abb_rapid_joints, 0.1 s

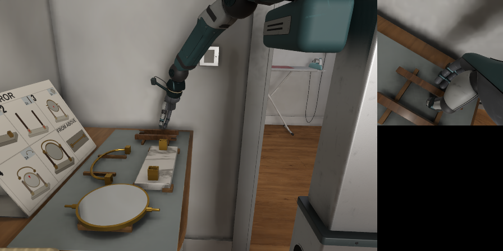R joints -44 94 42 25 52, 520 498 68, -39 28 -87, 91 0 -41, 32, tips 15 23 125, 21 70 125, 4 70 125. Torso joints 902. Base. Camera -499 343 417, 94 4 -33, 5 -100 2
MoveAbsJ [-44.3,94.4,41.7,24.7,52.5], vmax, fine, tool0;
g_MoveTo 32.3;
Set_thumb [15.1,23.1,124.5];
Set_index [21.0,70.2,125.2];
Set_middle [4.2,70.4,125.1];
Set_torso [902.5];
Set_base [0.0,0.0,0.0];

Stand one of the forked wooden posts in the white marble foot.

MoveAbsJ [-44.3,101.1,31.6,28.0,52.5], vmax, fine, tool0;
g_MoveTo 32.5;
Set_thumb [14.7,22.8,124.4];
Set_index [21.0,70.5,125.2];
Set_middle [4.2,70.6,125.2];
